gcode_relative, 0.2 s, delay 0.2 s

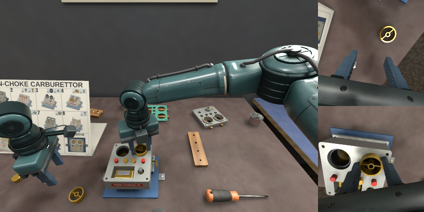R 412 60 118, 0 1 -100, 34 -94 -1, 42. L 341 307 106, 0 0 -100, -97 -23 0, 54. Base. Head 0 37. Camera 116 0 518, 80 0 -60, 0 -100 0

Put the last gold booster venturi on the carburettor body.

T1 G91 G1 X0.1 Y0.0 Z3.2 A0.0 B0.0 C0.0 S56.8
